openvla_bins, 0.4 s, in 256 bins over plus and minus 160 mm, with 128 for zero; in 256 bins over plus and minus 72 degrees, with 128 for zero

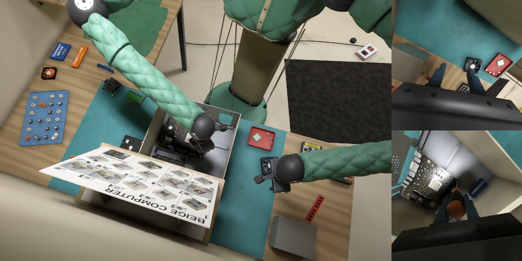R 19 62 999, 0 36 93, 54 79 -30, 32. L 287 188 926, 1 36 93, 0 -93 36, 50. Base. Camera 1138, -1 -36 -93

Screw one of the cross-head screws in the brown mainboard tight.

129 127 129 129 158 205 1 128 128 128 128 128 128 116 128 128 128
